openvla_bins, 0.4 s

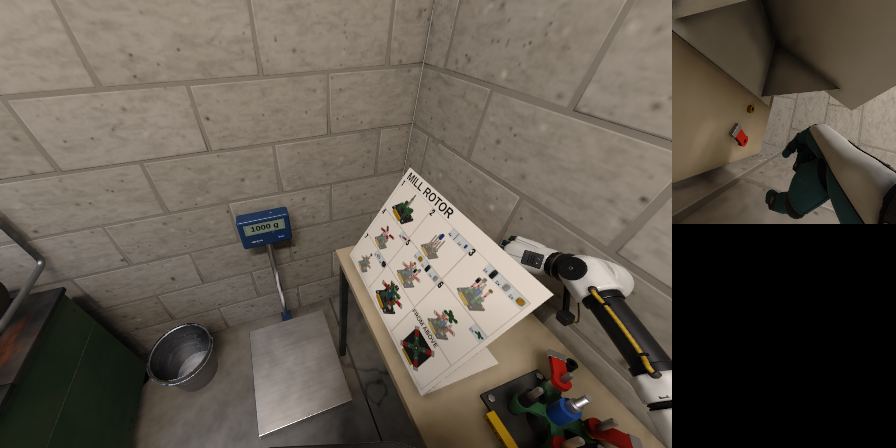R 479 84 729, 32 -6 94, -92 -25 30, 32, tips 16 14 124, 15 80 125, 6 43 74, -10 40 66, -21 39 60. Base. Camera 696, -1 -76 -65

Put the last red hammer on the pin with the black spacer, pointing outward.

127 128 128 128 128 128 85 128 128 128 128 128 128 128 128 128 128 128 128 128 128 128 144 111 149
